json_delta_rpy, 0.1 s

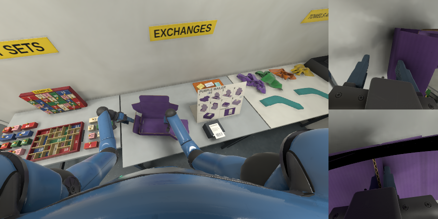R 506 -78 17, 14 -1 -99, -9 -100 0, 7. L 522 246 74, 5 -59 -81, -13 -81 58, 58. Base. Camera 96 -4 873, 55 -4 -83, -7 -100 0

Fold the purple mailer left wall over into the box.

{"right": {"grip": 0.00}, "left": {"position": {"x": 2.3, "y": -10.6, "z": 6.6}, "rotation": {"roll": -0.1, "pitch": -1.2, "yaw": -0.1}, "grip": 0.63}}
